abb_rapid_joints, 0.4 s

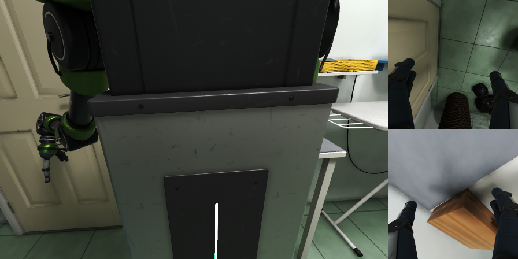R joints 21 -6 142 -6 -77 -156, 469 -358 897, 41 2 -91, -69 66 -30, 126, tips 0 -75 145, 12 74 146, -12 74 146. L joints 47 37 56 -28 -112 -48, 448 677 703, 11 10 -99, -99 -3 -12, 126, tips 0 75 145, 12 -74 147, -12 -74 147. Torso joints 494. Base. Camera -350 34 1200, 92 -5 -39, -7 -100 -4
T_ROB_R: MoveAbsJ [21.3,-5.9,142.1,-6.2,-76.5,-155.8], vmax, fine, tool0;
T_ROB_R: g_MoveTo 126.1;
T_ROB_R: Set_thumb [0.0,-75.4,145.4];
T_ROB_R: Set_index [11.5,73.9,146.4];
T_ROB_R: Set_middle [-11.5,73.8,146.4];
T_ROB_L: MoveAbsJ [46.6,36.6,55.7,-28.2,-111.5,-48.3], vmax, fine, tool0;
T_ROB_L: g_MoveTo 126.1;
T_ROB_L: Set_thumb [0.0,75.2,145.4];
T_ROB_L: Set_index [11.5,-74.1,146.5];
T_ROB_L: Set_middle [-11.5,-74.1,146.5];
Set_torso [493.6];
Set_base [0.0,0.0,0.0];

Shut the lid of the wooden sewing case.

T_ROB_R: MoveAbsJ [28.1,0.7,138.2,-6.5,-83.8,-154.5], vmax, fine, tool0;
T_ROB_R: Set_index [11.5,73.8,146.5];
T_ROB_R: Set_middle [-11.5,73.7,146.5];
Set_base [0.1,0.1,0.0];
